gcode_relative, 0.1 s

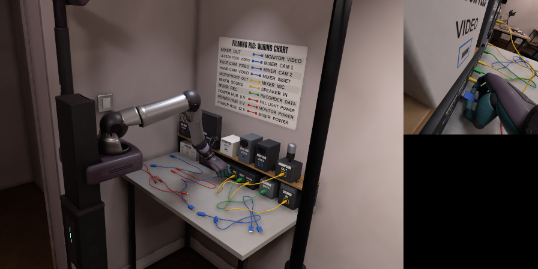R 666 -96 21, 39 3 -92, 6 -100 0, 6, tips 20 32 107, 18 62 109, 6 45 63, -10 42 57, -20 38 54. Base. Camera -593 -1186 858, 66 67 -34, 72 -69 5

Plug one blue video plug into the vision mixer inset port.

G91 G1 X0.0 Y-1.2 Z-1.3 A0.0 B0.0 C0.0 S0.0
